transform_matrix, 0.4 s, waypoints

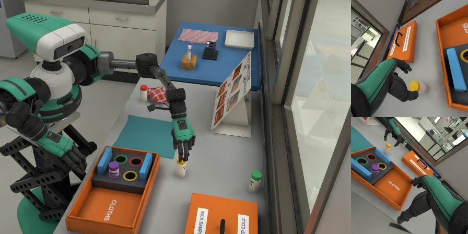R 438 -353 234, 1 1 -100, 91 41 1, 96, tips 15 -12 123, 21 106 124, 4 106 125, -13 107 122, -28 104 102. L 668 7 123, 0 0 -100, -73 69 0, 62, tips 15 -8 124, 23 -85 126, 6 -85 126, -10 -40 66, -21 -39 60. Base. Camera 1121 -993 1014, -36 75 -55, 89 45 4
right matrix: -0.413 0.911 0.009 0.438 0.911 0.413 0.007 -0.353 0.003 0.011 -1.000 0.234; gripper: 0.096; thumb: 0.015 -0.012 0.123; index: 0.021 0.106 0.124; middle: 0.004 0.106 0.125; ring: -0.013 0.107 0.122; little: -0.028 0.104 0.102
left matrix: -0.687 -0.727 0.004 0.668 -0.727 0.687 0.001 0.007 -0.003 -0.002 -1.000 0.123; gripper: 0.062; thumb: 0.015 -0.008 0.124; index: 0.023 -0.085 0.126; middle: 0.006 -0.085 0.126; ring: -0.010 -0.040 0.066; little: -0.021 -0.039 0.060
base: 0.000 0.000 0.000

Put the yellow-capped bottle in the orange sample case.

right matrix: -0.413 0.911 0.009 0.438 0.911 0.413 0.008 -0.353 0.003 0.011 -1.000 0.235
left matrix: -0.680 -0.733 0.004 0.681 -0.733 0.680 -0.001 0.022 -0.002 -0.004 -1.000 0.119; middle: 0.006 -0.086 0.125
